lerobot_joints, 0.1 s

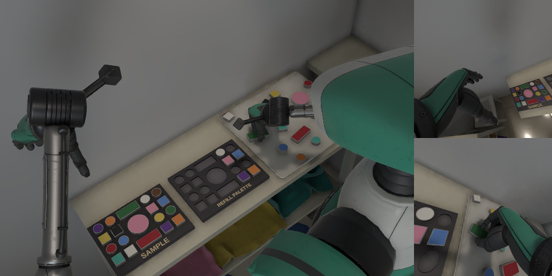R joints 22 45 -41 100 10 -72 74, 494 -286 21, 0 -1 -100, 86 -51 1, 13, tips 15 27 125, 15 66 126, 7 44 74, -10 41 66, -21 39 60. L joints 94 61 -56 107 74 -96 40, 499 262 470, 0 0 -100, -100 0 0, 96, tips 15 12 123, 21 -106 124, 4 -106 125, -13 -107 122, -28 -104 102. Torso joints 302. Base. Camera -58 442 1096, 47 -44 -77, -74 -67 -7
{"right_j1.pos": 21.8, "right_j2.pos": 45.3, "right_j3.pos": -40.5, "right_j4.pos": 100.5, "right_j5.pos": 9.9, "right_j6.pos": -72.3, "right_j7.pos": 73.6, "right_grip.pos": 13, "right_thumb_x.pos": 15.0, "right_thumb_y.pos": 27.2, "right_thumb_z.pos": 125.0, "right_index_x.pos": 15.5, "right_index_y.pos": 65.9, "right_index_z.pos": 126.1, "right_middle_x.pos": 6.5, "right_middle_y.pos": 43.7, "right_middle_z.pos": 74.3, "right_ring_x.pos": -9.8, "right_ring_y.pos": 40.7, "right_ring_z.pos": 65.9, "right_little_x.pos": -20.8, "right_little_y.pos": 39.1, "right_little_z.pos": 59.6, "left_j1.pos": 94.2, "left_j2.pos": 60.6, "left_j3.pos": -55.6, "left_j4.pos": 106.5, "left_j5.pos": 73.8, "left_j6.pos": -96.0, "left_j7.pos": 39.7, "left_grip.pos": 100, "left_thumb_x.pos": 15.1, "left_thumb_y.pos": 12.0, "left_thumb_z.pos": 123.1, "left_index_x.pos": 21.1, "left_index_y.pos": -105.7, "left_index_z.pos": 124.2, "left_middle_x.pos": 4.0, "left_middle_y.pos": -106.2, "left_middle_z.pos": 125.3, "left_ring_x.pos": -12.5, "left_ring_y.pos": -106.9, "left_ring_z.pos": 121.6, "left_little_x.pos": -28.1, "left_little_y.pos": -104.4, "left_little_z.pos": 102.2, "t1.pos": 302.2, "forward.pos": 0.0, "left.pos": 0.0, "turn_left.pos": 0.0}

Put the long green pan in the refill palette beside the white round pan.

{"right_j1.pos": 21.8, "right_j2.pos": 45.3, "right_j3.pos": -40.5, "right_j4.pos": 100.5, "right_j5.pos": 9.9, "right_j6.pos": -72.4, "right_j7.pos": 73.6, "right_grip.pos": 0, "right_thumb_x.pos": 16.1, "right_thumb_y.pos": 38.8, "right_thumb_z.pos": 121.4, "right_index_x.pos": 16.4, "right_index_y.pos": 55.2, "right_index_z.pos": 122.4, "right_middle_x.pos": 6.1, "right_middle_y.pos": 43.7, "right_middle_z.pos": 71.8, "right_ring_x.pos": -9.8, "right_ring_y.pos": 40.7, "right_ring_z.pos": 63.5, "right_little_x.pos": -20.8, "right_little_y.pos": 39.1, "right_little_z.pos": 57.6, "left_j1.pos": 94.2, "left_j2.pos": 60.6, "left_j3.pos": -55.6, "left_j4.pos": 106.5, "left_j5.pos": 73.8, "left_j6.pos": -96.0, "left_j7.pos": 39.7, "left_grip.pos": 100, "left_thumb_x.pos": 15.1, "left_thumb_y.pos": 12.0, "left_thumb_z.pos": 123.1, "left_index_x.pos": 21.1, "left_index_y.pos": -105.7, "left_index_z.pos": 124.2, "left_middle_x.pos": 4.0, "left_middle_y.pos": -106.2, "left_middle_z.pos": 125.3, "left_ring_x.pos": -12.5, "left_ring_y.pos": -106.9, "left_ring_z.pos": 121.6, "left_little_x.pos": -28.1, "left_little_y.pos": -104.4, "left_little_z.pos": 102.2, "t1.pos": 302.2, "forward.pos": 0.1, "left.pos": 0.0, "turn_left.pos": 0.0}
